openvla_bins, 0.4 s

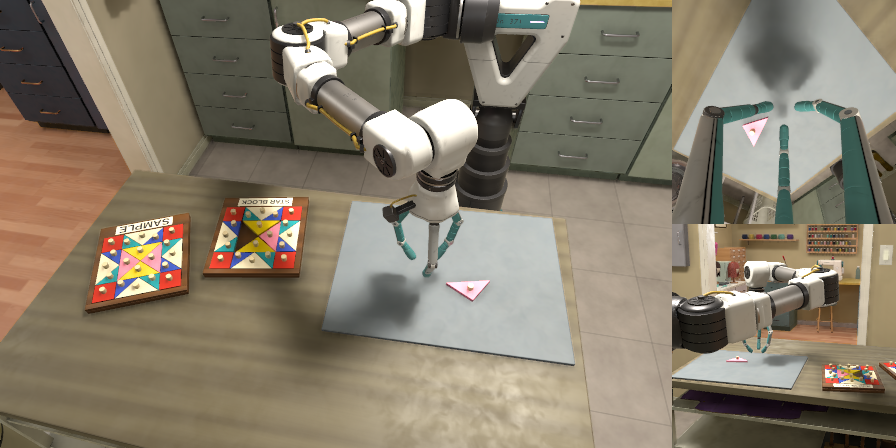R 166 67 862, 6 67 74, 4 -74 67, 38, tips 0 -26 199, 21 13 199, -22 13 199. Base. Camera 758, -7 -67 -73

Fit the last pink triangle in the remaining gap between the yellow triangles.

172 148 125 128 128 128 55 128 128 128 128 128 128 128 128 128 128 128 128
